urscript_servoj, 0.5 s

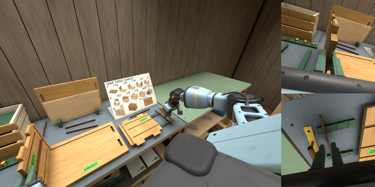R joints 50 82 -51 78 -95 59 7, 425 -653 59, 25 -5 -97, 22 98 0, 16. L joints 39 23 -50 117 -24 -57 57, 538 70 165, 96 -21 -18, -21 -98 3, 12. Torso joints 489. Base. Head -45 29. Camera 116 -64 598, 62 -62 -49, -71 -71 0
servoj([0.8640, 1.4394, -0.8829, 1.3619, -1.6542, 1.0272, 0.1181]) # right
rq_move(218) # right
servoj([0.6768, 0.3987, -0.8706, 2.0344, -0.4264, -0.9912, 0.9924]) # left
rq_move(227) # left
set_torso([0.489])
set_base([0.000, 0.000, 0.0000])
set_head([-0.7878, 0.5095])

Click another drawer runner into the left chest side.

servoj([0.8424, 1.3497, -0.8980, 1.2593, -1.6854, 0.9719, 0.0838]) # right
servoj([0.6754, 0.4033, -0.8706, 2.0382, -0.4219, -0.9864, 0.9933]) # left
rq_move(254) # left
set_base([0.000, 0.000, -0.0001])
